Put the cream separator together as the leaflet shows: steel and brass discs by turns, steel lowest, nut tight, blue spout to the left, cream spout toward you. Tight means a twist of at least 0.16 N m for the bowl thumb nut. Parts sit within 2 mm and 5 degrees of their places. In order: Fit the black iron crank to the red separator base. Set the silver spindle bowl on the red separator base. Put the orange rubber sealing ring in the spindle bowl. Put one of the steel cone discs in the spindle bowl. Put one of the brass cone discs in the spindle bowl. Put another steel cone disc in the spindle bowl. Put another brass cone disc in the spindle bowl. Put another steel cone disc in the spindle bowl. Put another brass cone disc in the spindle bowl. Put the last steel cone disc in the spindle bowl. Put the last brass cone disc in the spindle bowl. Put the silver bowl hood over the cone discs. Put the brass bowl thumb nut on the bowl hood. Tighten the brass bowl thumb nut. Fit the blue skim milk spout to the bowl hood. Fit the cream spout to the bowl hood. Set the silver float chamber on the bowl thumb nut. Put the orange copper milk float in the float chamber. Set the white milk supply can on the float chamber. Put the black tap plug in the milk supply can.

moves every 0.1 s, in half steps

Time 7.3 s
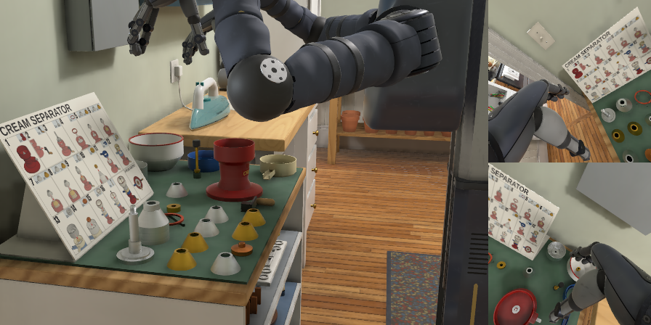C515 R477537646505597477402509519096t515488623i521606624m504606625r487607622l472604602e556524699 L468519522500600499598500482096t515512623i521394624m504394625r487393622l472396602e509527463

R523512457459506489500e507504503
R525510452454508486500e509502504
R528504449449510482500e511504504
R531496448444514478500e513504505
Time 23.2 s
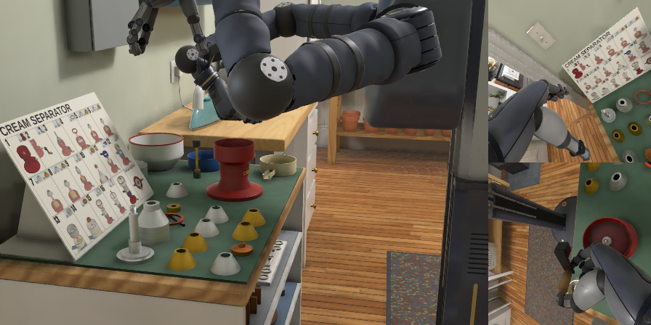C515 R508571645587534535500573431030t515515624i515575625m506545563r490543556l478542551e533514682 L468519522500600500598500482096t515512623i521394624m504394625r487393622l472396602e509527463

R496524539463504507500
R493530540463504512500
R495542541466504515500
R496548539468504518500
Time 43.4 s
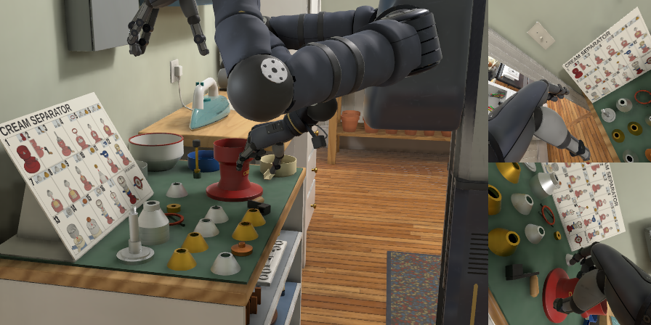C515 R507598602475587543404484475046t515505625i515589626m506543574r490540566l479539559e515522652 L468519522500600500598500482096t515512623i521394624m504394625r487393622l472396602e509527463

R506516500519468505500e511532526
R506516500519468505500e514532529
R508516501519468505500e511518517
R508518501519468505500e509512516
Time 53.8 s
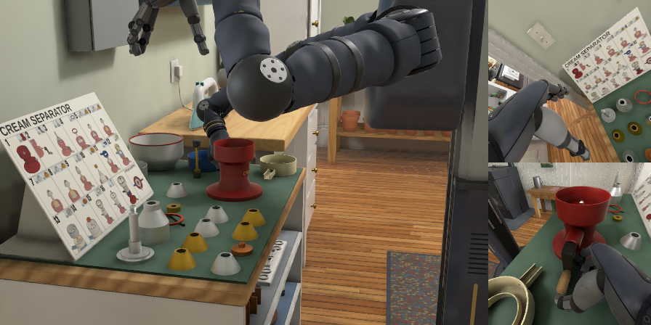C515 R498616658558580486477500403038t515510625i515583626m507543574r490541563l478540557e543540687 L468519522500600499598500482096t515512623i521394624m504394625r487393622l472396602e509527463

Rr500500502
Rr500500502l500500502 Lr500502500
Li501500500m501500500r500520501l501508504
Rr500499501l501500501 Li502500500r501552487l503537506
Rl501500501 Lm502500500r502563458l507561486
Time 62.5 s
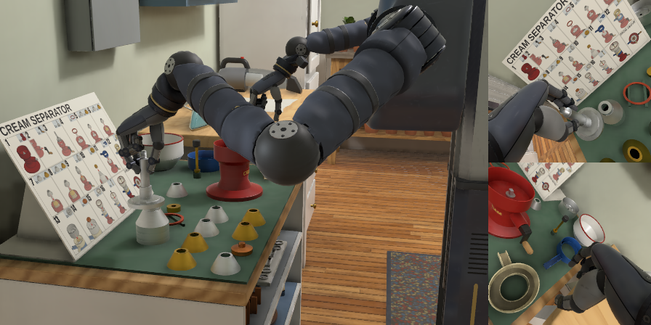C515 R514584688500600501403500478037t515511625i515583626m507543574r490540566l479539560e616518705 L452577540500600500592500462010t515466624i524440626m506443625r490459556l478459551e517551464

L548468598
L549476602e450508579
L550480603
L551480601
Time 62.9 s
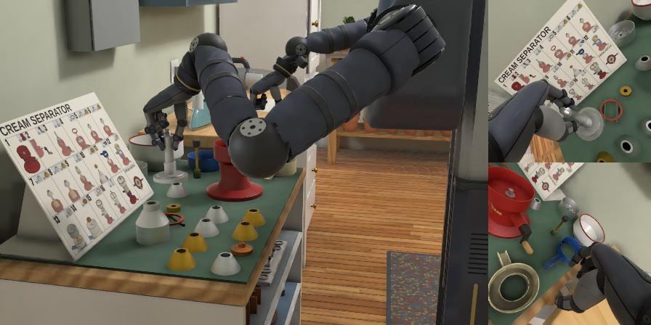C515 R514584688500600501403500478037t515511625i515583626m507543574r490540566l479539560e616517705 L462571561500600500593500462010t515466624i524440626m506442625r490457556l478458551e507553479

L551480601
L550478603
L550478603
L551478601
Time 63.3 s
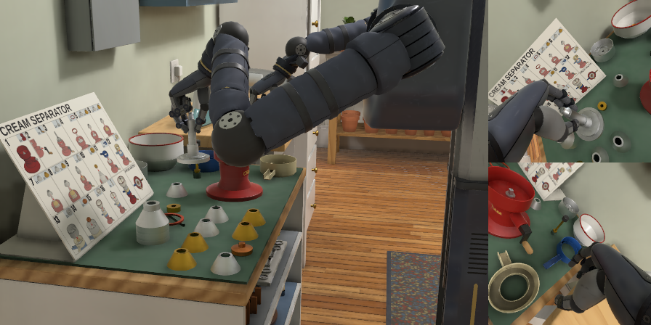C515 R514584688500600501403500478037t515511625i515583626m507543574r490540566l479539560e616517705 L472567583500600500592500462010t515466624i524440626m506442625r490457556l478458551e500554501

L549478600e478480601
L551482601e476456591
L551484601e475434582
L551490601e480424580
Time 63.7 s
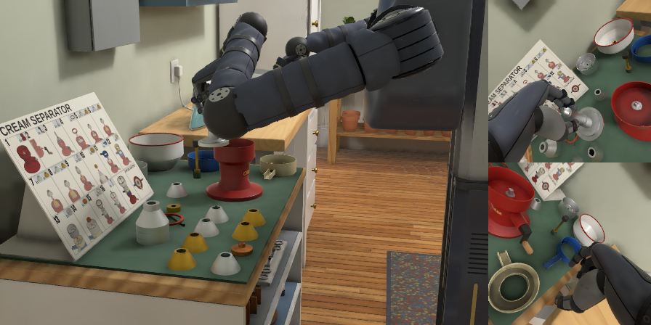C515 R514584688500600501403500478037t515511625i515583626m507543574r490540566l479539560e616518705 L482563605500600500592500462010t515466624i524440626m506442625r490457556l478458551e495545522

L551496601e488424581
L546508593e498434577
L539520577e504448562
L527530551e505464538
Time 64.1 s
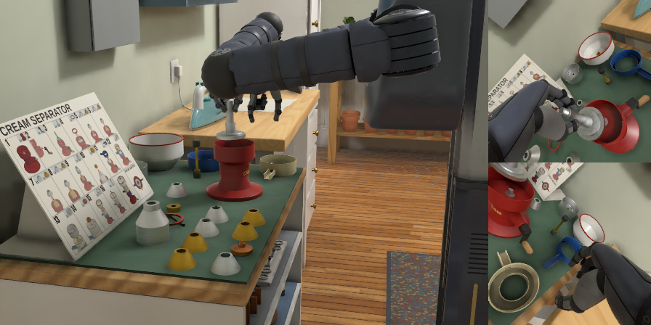C515 R514584688500600501403500478037t515511625i515583626m507543574r490540566l479539560e616518705 L492565625500600499592500462010t515466624i524440626m506442625r490457556l478458551e494531539

L515532523e501474515
L505522504e497486497
L501510496e498496495
Le498502493
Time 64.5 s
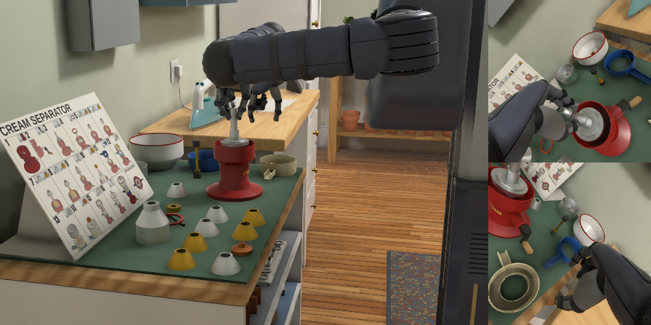C515 R514584688500600501403500478037t515511625i515583626m507543574r490540566l479539560e616518705 L493570628500600500592500462010t515466624i524440626m506442625r490457556l478458551e494527541

Re484504502 Li499508497
L504500500
hold
hold
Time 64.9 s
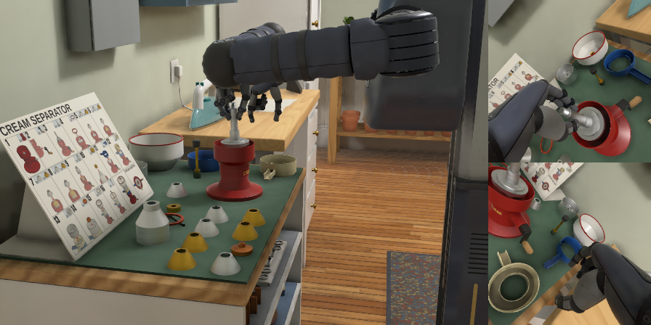C515 R514584688500600501403500478037t515511625i515583626m507543574r490540566l479539560e617518705 L493570628500600500592500462010t515466624i525440625m506443625r490457556l478458551e494527541

L503500499502500501500
L503502497506500502500
L506506496505500504500
L505508498503500503500
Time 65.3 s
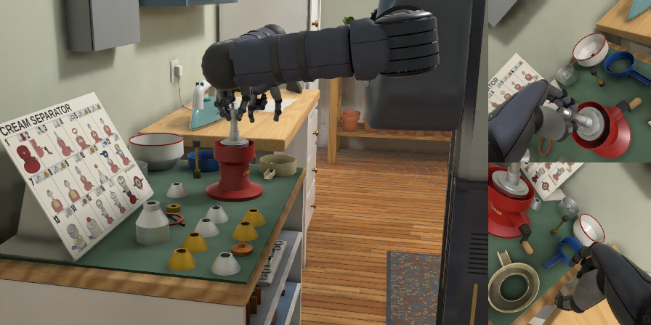C515 R514584688500600501403500478037t515511625i515583626m507543574r490540566l479539560e617518705 L493571628499600503592502462010t515466624i525440625m506443625r490457556l478458551e494528540

L503510499
L503510499502500501500
L503512497
L503510497e500502496
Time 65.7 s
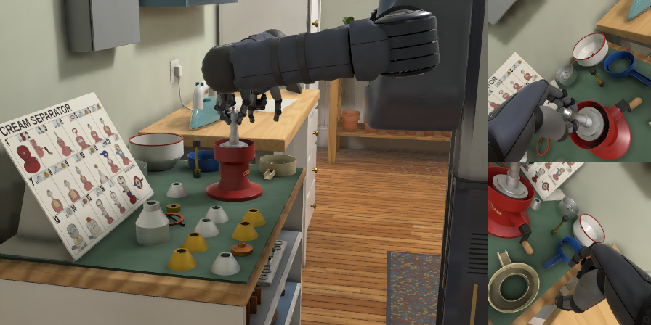C515 R514584688500600501403500478037t515511625i515583626m507543574r490540566l479539560e617518705 L493573628498600504592503462010t515466624i525440625m506443625r490457556l478458551e494530539

L503510499e500502496
L503510499e501506498
L504512500e501508498
L503510499e501508498
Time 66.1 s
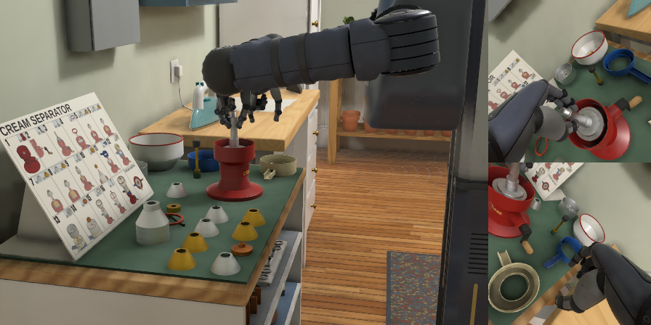C515 R514584688500600501403500478037t515511625i515583626m507543574r490540566l479539560e617518705 L493576628498600504592503462010t515466624i525440625m506443625r490457556l478458551e494531539

L503508499e501508498
L503504499e499500497
hold
hold
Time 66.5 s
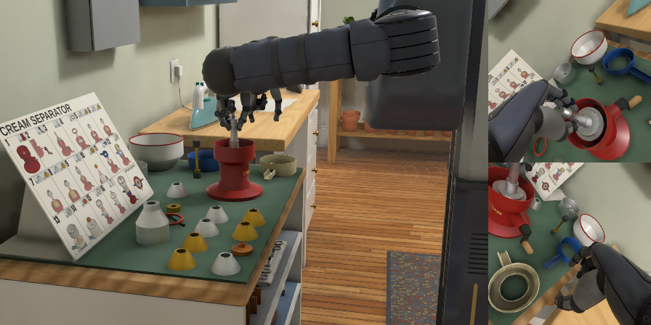C515 R514584688500600501403500478037t515511625i515583626m507543574r490540566l479539560e617518705 L493577628498600504592503462009t515466624i525440625m506443625r490457556l478458551e494531539

hold
Lt503489496i498508497
hold
hold
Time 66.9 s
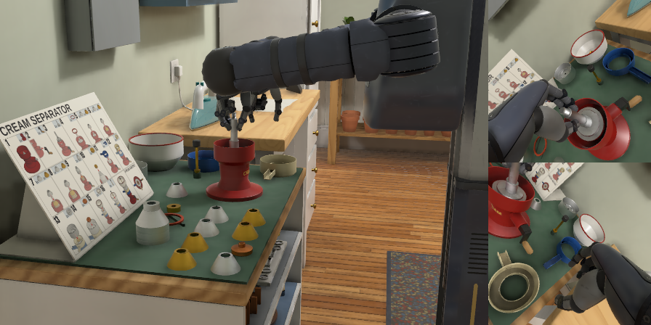C515 R514584688500600501403500478037t515511625i515583626m507543574r490540566l479539560e617518705 L493577628498600504592503462010t516466624i524441625m506443625r490457556l478458551e494531539

hold
L503502499t501491498i498506498m500503499
Lt500497499i499502499m500501499
Lt500501500i500499500m500499500
Lt500502500i501498500m500498500
Lt500503500i500497500m500497500
Lt500504500i500496500m500495500
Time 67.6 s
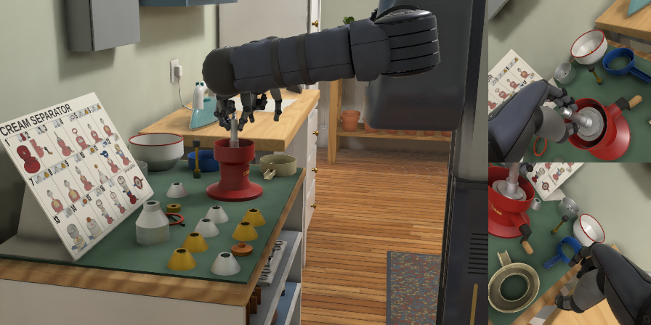C515 R514584688500600501403500478037t515511625i515583626m507543574r490540566l479539560e617518705 L493577628498600504592503462014t515469624i525438625m506441625r490457556l478458551e494531539

Lt500508500i500492500m500489500r500502504l500500503
Lt500506500i500493500r500501504l500501503
Lr500502507l501502506
Li499498500l500501503
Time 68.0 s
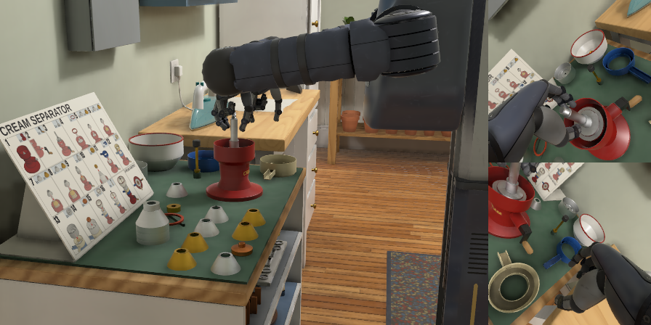C515 R514584688500600501403500478037t515511625i515583626m507543574r490540566l479539560e617518705 L493577628498600504592503462030t515476624i524430625m507431625r490459560l478460554e494531539

Lr500500504l500500503
Lr500500502l500500502
Lr500500502
hold
Lr500500502l500500501
L504498500
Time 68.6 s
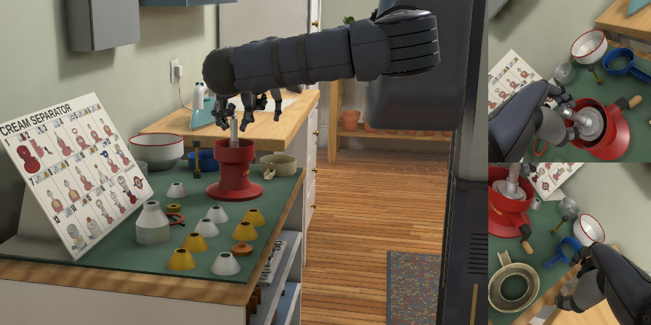C515 R514584688500600501403500478037t515511625i515583626m507543574r490540566l479539560e617518705 L493577628498600504592503462031t515476624i524430625m507430625r490459566l478460559e494531539

L504488500
L503474499t500506500i500495500m500495500l501501501
L500450496500504500500t500514500i500487500m500486500
L495438490500510500500t500522500i500479500m500479500
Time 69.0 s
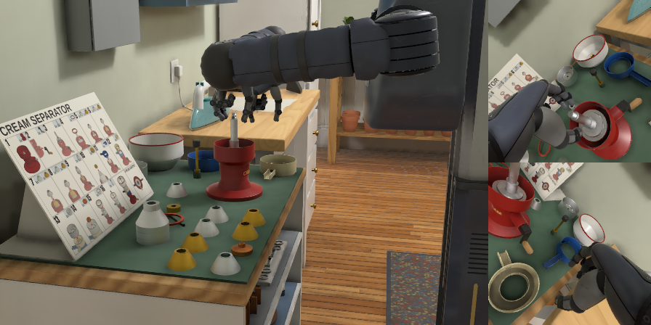C515 R514584688500600501403500478037t515511625i515583626m507543574r490540566l479539560e617518705 L493569628498600504592503460048t515484624i524422625m507421625r490459566l479461560e494528538

L487466478500522500500t500521500i500479500m500479500
L481504467499532502500t500514500
L476526461498536499500m500494500
L476530461498538499500e491510424
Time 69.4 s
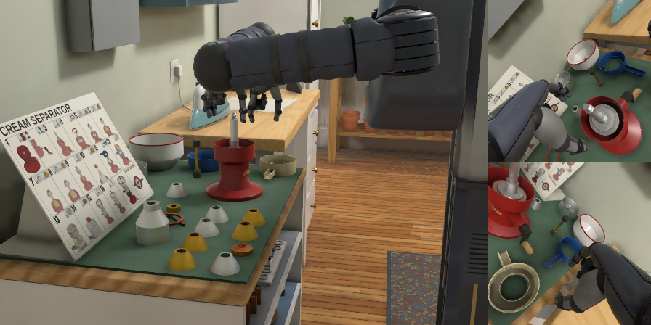C515 R514584688500600501403500478037t515511625i515583626m507543574r490540566l479539560e617518705 L488569621499600503580503440083t515502624i524404625m507404625r490459566l479461560e491527527

L476530461500538500500
L478530462500538500500
L478532462500538500500
L476532461500538500500
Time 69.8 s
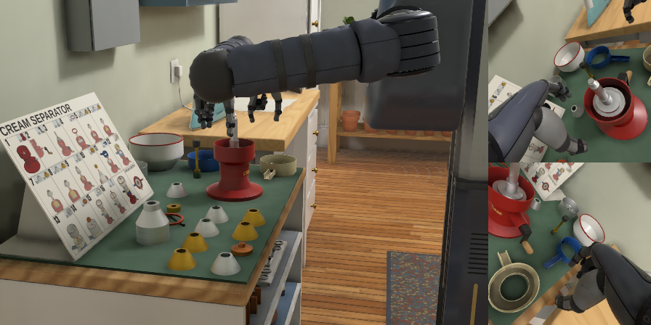C515 R514584688500600501403500478037t515511625i515583626m507543574r490540566l479539560e617518705 L483576613500600503559503419083t515502624i524404625m507404625r490459566l479461560e491530512

L476532463500538500500
L476530463500538500500
L478530464500538500500
L478532462498538499500
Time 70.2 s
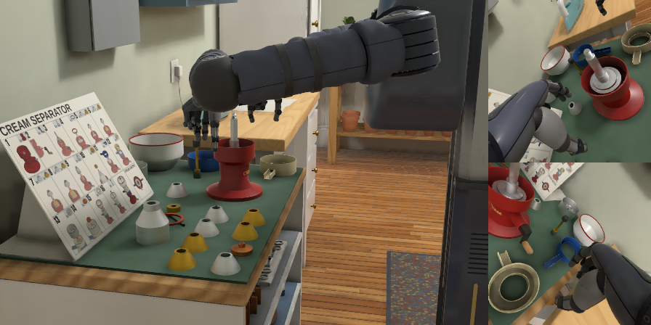C515 R514584688500600501403500478037t515511625i515583626m507543574r490540566l479539560e617518705 L477582605500600503534502406083t515502624i524404625m507404625r490459566l479461560e492531501

L478532462498538499500
L476530463500538500500
L478530464499540502500
L478532462499540502500
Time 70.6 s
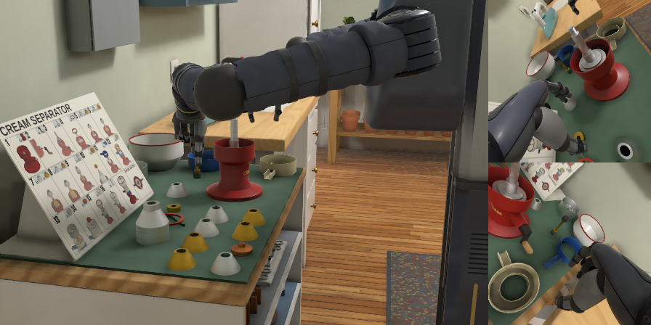C515 R514584688500600501403500478037t515511625i515583626m507543574r490540566l479539560e617518705 L472589596501600502506502400083t515502624i524404625m507404625r490459566l479461560e494534495

L478532462500538500500
L478532462500538500500
L478532464499540502500
L478532464499540502500
